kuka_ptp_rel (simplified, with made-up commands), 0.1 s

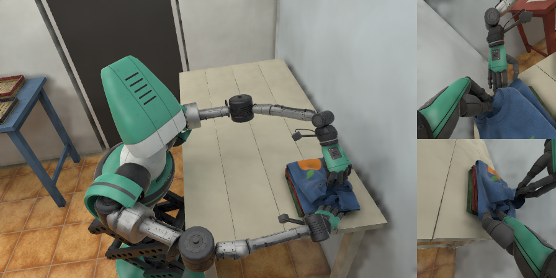R joints 102 17 -86 48 113 -60 -60, 707 -28 813, 14 1 -99, 17 98 4, 44, tips 55 89 73, 27 144 96, 4 153 102, -18 146 97, -40 122 85. L joints 109 26 -77 52 104 -68 -39, 721 113 923, 8 0 -100, -48 87 -4, 0, tips 15 -40 126, 23 -51 126, 3 -50 127, -13 -47 122, -28 -49 109. Torso joints 128. Base. Camera 606 -648 1751, -29 71 -65, 95 29 -11

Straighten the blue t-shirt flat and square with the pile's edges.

R: GRIP(44.4)
L: PTP_REL {A1 -0.28, A2 0.04, A3 0.12, A4 0.22, A5 0.02, A6 0.47, A7 0.01}
